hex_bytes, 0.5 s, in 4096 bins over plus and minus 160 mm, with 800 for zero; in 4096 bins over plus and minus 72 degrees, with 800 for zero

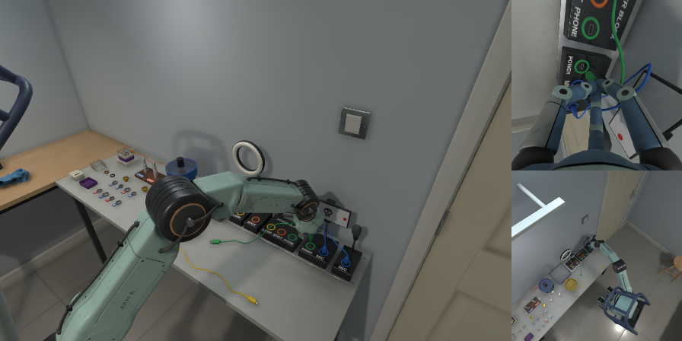R 185 697 698, 26 88 40, 67 -46 58, 0, tips 0 -8 146, 6 1 148, -6 2 148. Base. Camera 818, 0 54 84, 100 1 0

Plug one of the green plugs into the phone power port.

7E17788FD8028067F4EFB800800800800800800800800800800800800
